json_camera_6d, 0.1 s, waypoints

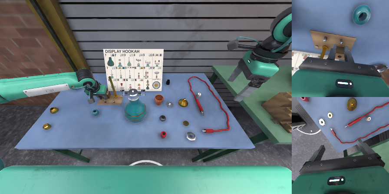R 355 -38 388, -1 67 75, 34 -70 63, 110. L -286 5 651, 1 45 89, -100 0 1, 26. Base. Head 0 48. Camera 545, 0 -67 -75
{"right": {"position": [0.355, -0.038, 0.388], "rotation": [-0.939, -0.260, 0.225, 0.344, -0.699, 0.627], "gripper": 0.110}, "left": {"position": [-0.286, 0.005, 0.651], "rotation": [-0.004, 0.894, -0.448, -1.000, -0.001, 0.008], "gripper": 0.026}, "base": [0.000, 0.000, 0.000], "head": [0.000, 0.838]}

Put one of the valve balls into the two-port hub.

{"right": {"position": [0.355, -0.038, 0.388], "rotation": [-0.939, -0.265, 0.220, 0.344, -0.698, 0.628], "gripper": 0.110}, "left": {"position": [-0.286, 0.020, 0.667], "rotation": [-0.004, 0.894, -0.449, -1.000, -0.001, 0.007], "gripper": 0.026}, "base": [0.000, 0.000, 0.000], "head": [0.000, 0.838]}
